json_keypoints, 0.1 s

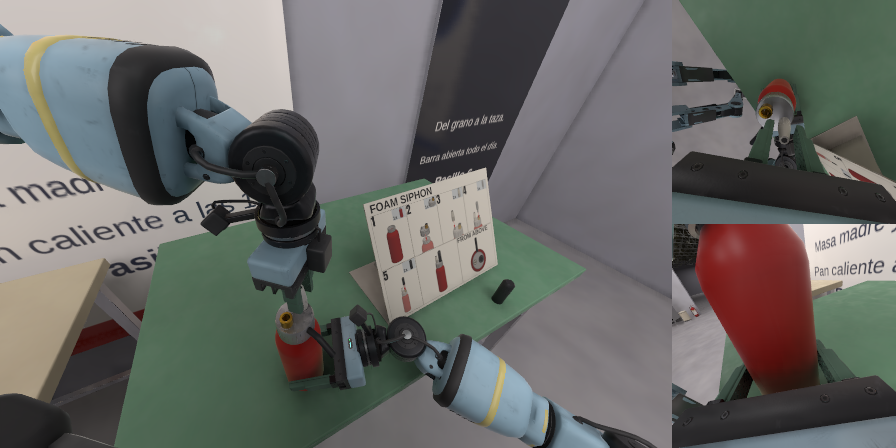R 368 129 55, -29 94 -19, 95 30 0, 76. L 386 111 241, 0 0 -100, 100 -8 0, 28. Base. Head 12 37. Camera 200 18 523, 78 17 -60, 21 -98 0
{"right": {"points": [403.0, 16.6, 77.3, 322.3, 114.8, 54.4, 413.6, 143.4, 54.9]}, "left": {"points": [386.2, 111.0, 360.6, 410.1, 109.1, 240.6, 362.3, 112.9, 240.6]}, "base": [0.0, 0.0, 0.000], "head": [0.210, 0.647]}

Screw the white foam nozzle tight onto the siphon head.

{"right": {"points": [402.9, 16.6, 77.5, 327.8, 116.5, 54.3, 408.1, 141.6, 54.9]}, "left": {"points": [386.2, 111.4, 354.6, 410.1, 109.1, 234.6, 362.3, 113.0, 234.6]}, "base": [0.2, -0.2, 0.000], "head": [0.208, 0.647]}
